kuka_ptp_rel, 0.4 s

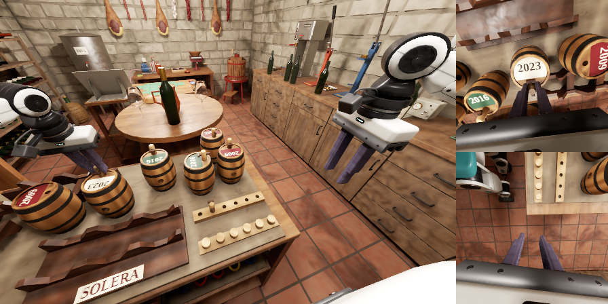R joints 115 86 -91 122 105 -110 -42, 319 -390 270, 0 0 -100, 99 -17 0, 38. L joints 98 35 -96 67 90 -81 -151, 633 264 197, 22 -1 -98, 5 100 0, 19. Torso joints 401. Base. Head -19 39. Camera 150 -28 561, 74 -25 -63, -33 -94 0

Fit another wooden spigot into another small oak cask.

R: PTP_REL {A1 -0.07, A2 -0.28, A3 -0.07, A4 -0.25, A5 -0.03, A6 0.04, A7 0.01}
L: PTP_REL {A1 -0.88, A2 -0.33, A3 -0.02, A4 -0.76, A5 -0.28, A6 0.69, A7 -0.37}
L: GRIP(0.0)
